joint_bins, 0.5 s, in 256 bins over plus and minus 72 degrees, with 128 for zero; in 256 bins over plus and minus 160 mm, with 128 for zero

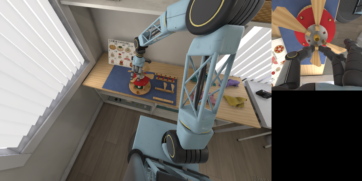R joints -16 31 21 105 -7 48 -141, 581 360 247, -8 6 -100, -100 -1 8, 7, tips 0 -17 176, 30 95 176, 0 13 178, -30 95 176. Torso joints 524. Base. Camera 5 221 899, 49 13 -86, 26 -96 0

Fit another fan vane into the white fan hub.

128 129 128 128 128 127 128 0 128 128 128 128 128 128 128 128 128 128 128 128 128 128 128 128
